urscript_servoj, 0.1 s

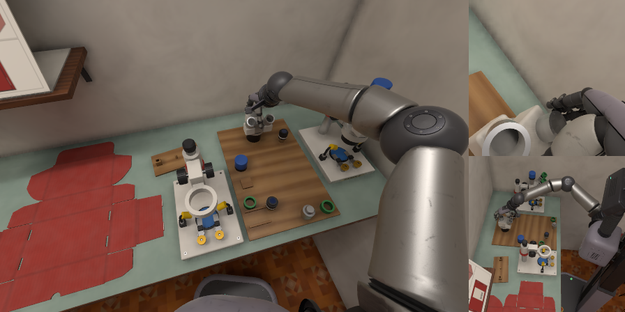R joints 111 21 55 73 -79 -36 27, 639 -21 120, 0 0 -100, 91 42 0, 81, tips 13 -11 103, 17 89 104, 3 90 105, -11 90 102. Torso joints 725. Base. Camera 125 5 588, 59 5 -81, 8 -100 0
servoj([1.9374, 0.3707, 0.9520, 1.2810, -1.3732, -0.6369, 0.4626])
rq_move(0)
set_thumb([0.013, -0.011, 0.103])
set_index([0.017, 0.089, 0.104])
set_middle([0.003, 0.090, 0.105])
set_ring([-0.011, 0.090, 0.102])
set_torso([0.725])
set_base([0.000, 0.000, 0.0000])

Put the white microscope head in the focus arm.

servoj([1.9179, 0.3640, 0.9331, 1.2807, -1.3918, -0.6050, 0.4816])
set_middle([0.003, 0.089, 0.105])
set_base([0.000, 0.000, -0.0001])
